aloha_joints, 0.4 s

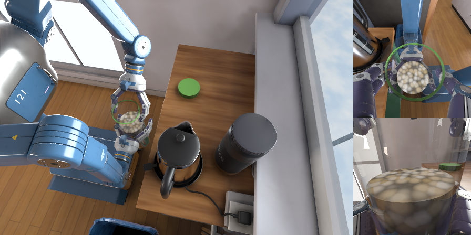R joints 105 -12 104 102 -91 -89, 442 66 10, 1 100 -3, 100 -1 0, 116, tips 0 -68 145, 12 66 147, -12 64 147. L joints 150 -6 121 67 -55 -56, 446 43 113, -6 -69 -72, -100 9 -1, 90, tips 0 58 145, 12 -50 147, -12 -49 147. Torso joints 757. Camera 676 -246 722, -8 45 -89, 98 19 0
[2.624, -0.108, 2.119, 1.173, -0.965, -0.982, 0.72, 0.000, 0.058, 0.145, 0.012, -0.050, 0.147, -0.012, -0.049, 0.147, 1.835, -0.209, 1.810, 1.779, -1.590, -1.560, 0.92, 0.000, -0.068, 0.145, 0.012, 0.066, 0.147, -0.012, 0.064, 0.147, 0.757]

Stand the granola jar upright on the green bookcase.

[2.630, -0.105, 2.120, 1.168, -0.968, -0.977, 0.60, 0.000, 0.025, 0.144, 0.012, -0.019, 0.143, -0.012, -0.019, 0.143, 1.835, -0.209, 1.812, 1.779, -1.589, -1.562, 0.89, 0.000, -0.065, 0.145, 0.012, 0.065, 0.147, -0.012, 0.065, 0.147, 0.757]
